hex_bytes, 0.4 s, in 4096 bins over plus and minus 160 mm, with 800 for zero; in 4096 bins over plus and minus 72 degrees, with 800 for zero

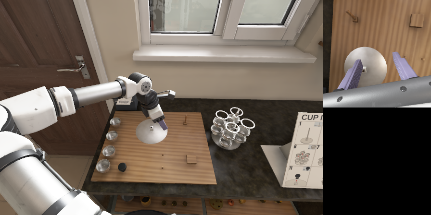R 2 499 449, 34 94 10, 29 0 -96, 64. Base. Head -15 43. Camera 640, 0 68 73, 100 0 0

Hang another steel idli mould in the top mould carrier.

33869B7468027118046B8800800800800800
